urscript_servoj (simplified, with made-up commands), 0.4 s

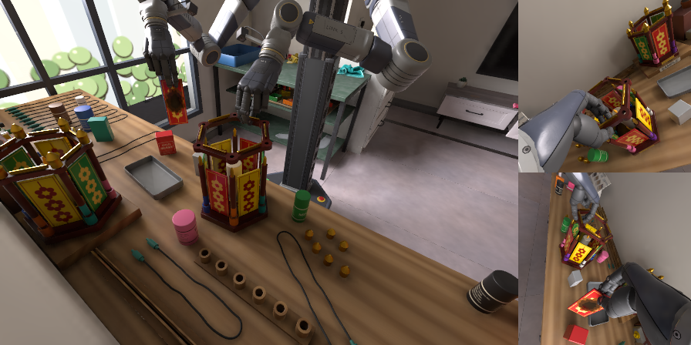R joints 42 46 -34 90 55 -97 -34, 529 -247 1052, 0 0 -100, 70 71 0, 0, tips 15 39 123, 23 50 125, 6 51 125, -10 43 56, -22 42 51. L joints 20 63 -77 94 24 -84 64, 556 24 1027, 11 -1 -99, -99 2 -11, 11, tips 15 -33 124, 24 -59 125, 6 -59 125, -10 -43 56, -22 -41 51. Torso joints 666. Base. Camera 1035 294 1307, -69 -34 -64, -47 88 4
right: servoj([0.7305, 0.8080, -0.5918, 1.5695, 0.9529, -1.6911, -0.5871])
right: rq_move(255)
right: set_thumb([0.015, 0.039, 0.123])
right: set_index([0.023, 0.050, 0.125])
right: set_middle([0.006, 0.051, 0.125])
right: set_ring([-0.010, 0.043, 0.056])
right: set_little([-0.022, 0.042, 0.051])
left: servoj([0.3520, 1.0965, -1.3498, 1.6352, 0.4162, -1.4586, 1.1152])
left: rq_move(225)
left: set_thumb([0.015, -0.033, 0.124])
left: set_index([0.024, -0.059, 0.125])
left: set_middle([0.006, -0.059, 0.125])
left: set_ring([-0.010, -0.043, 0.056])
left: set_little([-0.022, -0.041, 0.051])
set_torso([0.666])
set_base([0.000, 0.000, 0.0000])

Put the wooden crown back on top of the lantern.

right: servoj([0.7309, 0.8079, -0.5913, 1.5688, 0.9538, -1.6912, -0.5879])
right: set_thumb([0.023, 0.088, 0.087])
right: set_index([0.014, 0.017, 0.102])
right: set_middle([0.003, 0.024, 0.105])
right: set_ring([-0.010, 0.043, 0.055])
right: set_little([-0.021, 0.041, 0.052])
left: servoj([0.3452, 1.0799, -1.3614, 1.6254, 0.3951, -1.4426, 1.1249])
left: rq_move(255)
left: set_thumb([0.016, -0.046, 0.120])
left: set_index([0.023, -0.053, 0.123])
left: set_middle([0.006, -0.052, 0.122])
left: set_little([-0.021, -0.041, 0.052])
